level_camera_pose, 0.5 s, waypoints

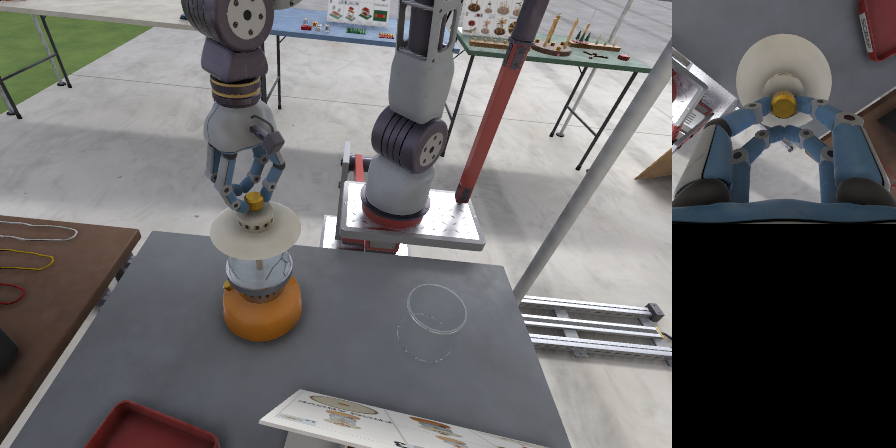R -110 346 455, 0 100 0, -73 0 -68, 21, tips 18 -19 146, 18 19 146, -18 6 142, -18 -6 142. Base. Camera 623, 5 66 75, 100 -8 0
R473586364500600500427500432021t500500500i500500500m500500500r500500500 B500500500

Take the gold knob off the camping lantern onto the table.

R472586359500600500534500406007t500516493i500475489m500489494r500511494
